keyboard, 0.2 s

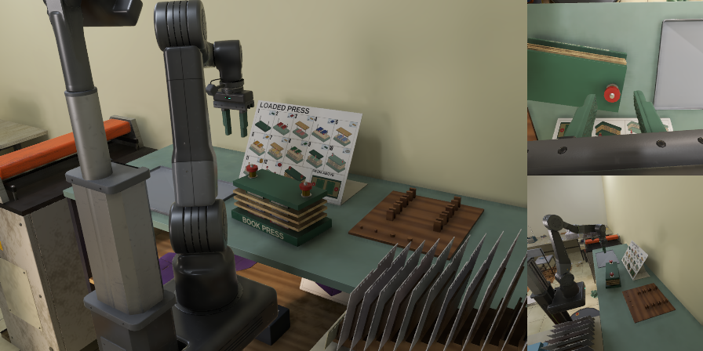R -111 475 1479, 0 100 -1, -85 0 53, 45. Base. Camera 760, -3 39 92, 100 7 0

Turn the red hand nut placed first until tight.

esc
